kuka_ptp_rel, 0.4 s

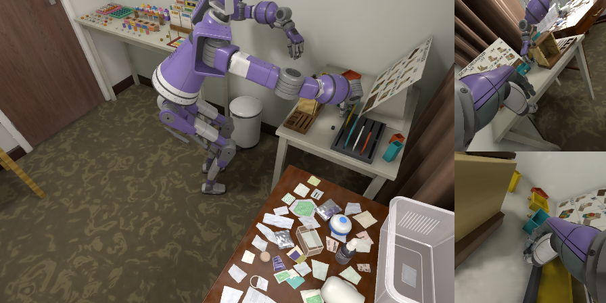R joints 111 35 -94 49 122 -51 -58, 670 -210 768, 0 0 -100, 55 84 0, 15, tips 15 33 124, 24 62 125, 6 62 125, -10 40 66. L joints 84 64 -51 114 91 -54 -21, 501 163 873, 9 -15 -98, -49 85 -18, 18, tips 15 -30 124, 24 -63 125, 7 -64 126, -10 -40 66. Torso joints 331. Base. Camera 108 -1185 1590, 0 68 -74, 100 -4 -3

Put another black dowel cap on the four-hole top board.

R: PTP_REL {A1 -0.22, A2 -0.27, A3 0.13, A4 -0.39, A5 0.01, A6 0.03, A7 -0.19}
R: GRIP(0.0)
R: SET_thumb({thumb_x 0.1, thumb_y 2.7, thumb_z -0.7})
R: SET_index({index_x 0.2, index_y -2.3, index_z -0.7})
R: SET_middle({middle_x 0.0, middle_y -3.0, middle_z -0.7})
